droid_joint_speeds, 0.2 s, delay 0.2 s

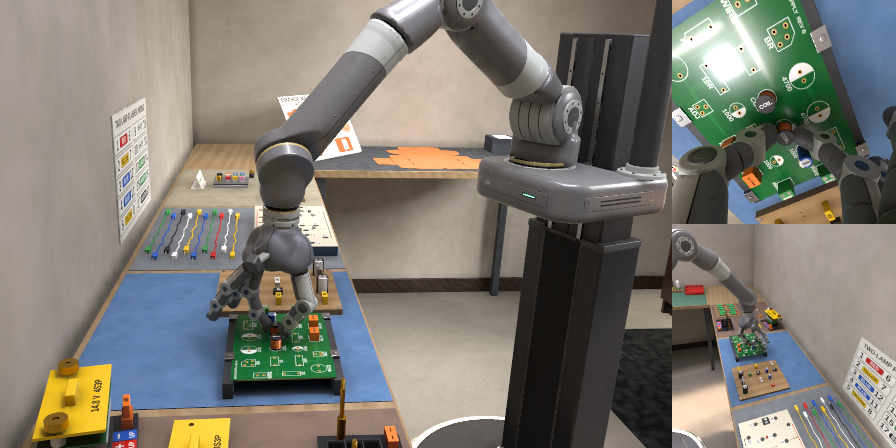R joints -14 52 -8 86 -6 49 41, 684 75 47, 3 -3 -100, 64 -77 4, 14, tips 0 -19 176, 30 106 170, 0 19 178, -30 106 171. Torso joints 802. Base. Camera 1043 994 518, -43 -85 -29, -90 44 3

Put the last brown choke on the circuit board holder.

[0.01, 0.02, 0.00, -0.01, 0.01, -0.02, 0.00, 1.00, 0.000, 0.000, 0.000, 0.000, 0.000, 0.000, 0.000, 0.000, 0.000, 0.000, 0.000, 0.000, 0.000, 0.000, 0.000, 0.00]
